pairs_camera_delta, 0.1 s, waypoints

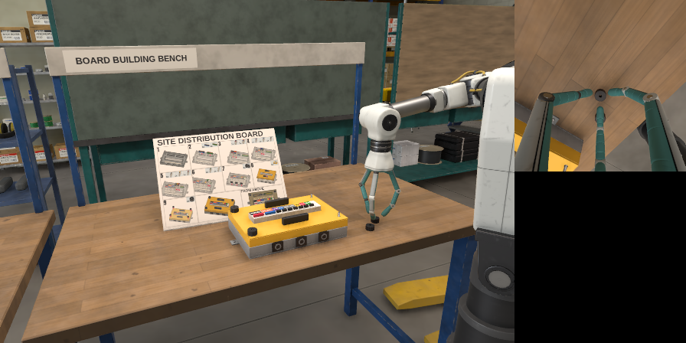R 371 130 1083, 3 95 30, 47 25 -84, 37, tips 0 -24 199, 22 12 199, -22 12 199. Base. Camera 497, -3 -95 -30

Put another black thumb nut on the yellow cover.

position x=+0 y=+17 z=+5 rotation rx=-0.1 ry=-0.1 rz=+0.2 grip=+1 thumb thumb_x=+0 thumb_y=-1 thumb_z=+0 index index_x=+0 index_y=+0 index_z=+0 middle middle_x=+1 middle_y=+0 middle_z=+0 | base forward=+0 left=-1 turn_left=+0.0
